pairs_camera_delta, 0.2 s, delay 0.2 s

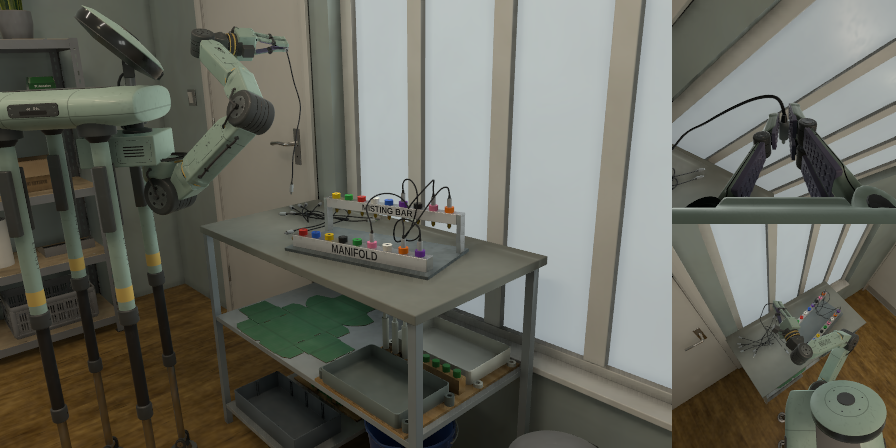R -172 -558 1704, 89 -13 44, 25 -66 -71, 11. Base. Camera 1313, -4 -96 -27

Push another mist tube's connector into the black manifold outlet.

position x=+0 y=+0 z=+0 grip=-11 | base forward=+0 left=+0 turn_left=+0.0
